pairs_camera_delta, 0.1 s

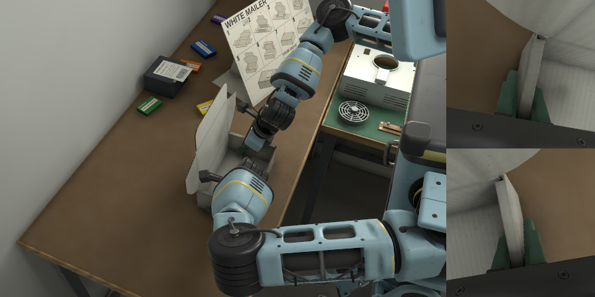R 56 0 1304, -44 44 78, 37 -70 61, 9. L -31 157 1168, -45 44 78, 36 -71 61, 9. Base. Camera 1015, 1 -65 -76

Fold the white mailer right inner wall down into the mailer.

R: position x=-3 y=+8 z=+11 rotation rx=+0.0 ry=-0.7 rz=+0.3 grip=-1 | L: position x=-1 y=+10 z=+11 rotation rx=+0.2 ry=-0.2 rz=+0.0 grip=-2 | base forward=+0 left=+0 turn_left=+0.0
